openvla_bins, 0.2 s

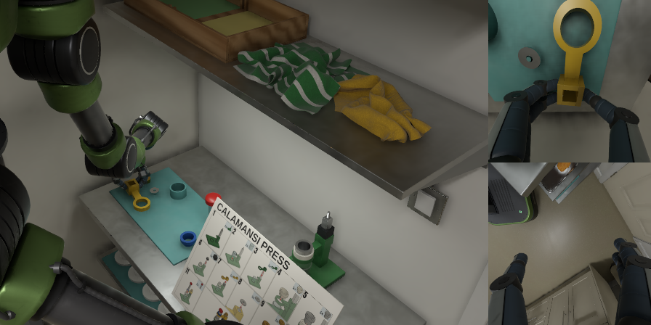R 205 556 901, -4 81 59, 100 -1 8, 126, tips 0 -75 146, 12 74 147, -12 74 147. L -365 70 1638, -13 70 70, -85 29 -44, 30, tips 0 24 144, 12 -22 147, -12 -22 146. Base. Camera 1088, 4 -80 -59

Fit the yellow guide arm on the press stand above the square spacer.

128 128 128 128 128 128 255 128 128 128 128 128 128 128 128 128 128 123 125 128 128 128 30 128 128 128 128 128 128 128 128 128 128 128 128
